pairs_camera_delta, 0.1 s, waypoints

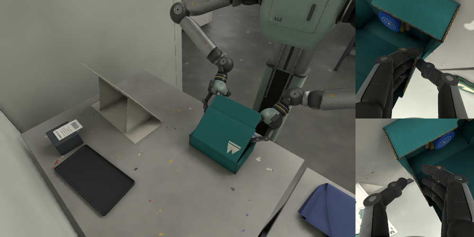R 152 -37 961, -33 94 -5, 63 18 -76, 27, tips 0 -23 145, 23 21 146, 0 21 147, -23 21 146. L 308 80 848, -67 72 16, 71 69 -12, 0, tips 0 10 144, 23 -2 145, 0 -6 147, -23 -10 148. Base. Camera 1583, -3 -70 -71

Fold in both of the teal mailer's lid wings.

R: position x=+4 y=-18 z=+1 rotation rx=+0.3 ry=-0.4 rz=-0.4 grip=+1 thumb thumb_x=+0 thumb_y=+0 thumb_z=+0 index index_x=+0 index_y=-1 index_z=+0 middle middle_x=+0 middle_y=+1 middle_z=+0 ring ring_x=+0 ring_y=+0 ring_z=+0 | L: position x=+0 y=+2 z=+0 rotation rx=+0.4 ry=+0.8 rz=-0.1 thumb thumb_x=+0 thumb_y=-6 thumb_z=-2 index index_x=+0 index_y=+1 index_z=-1 middle middle_x=+0 middle_y=+6 middle_z=-3 ring ring_x=+0 ring_y=+12 ring_z=-6 | base forward=+0 left=+0 turn_left=+0.0
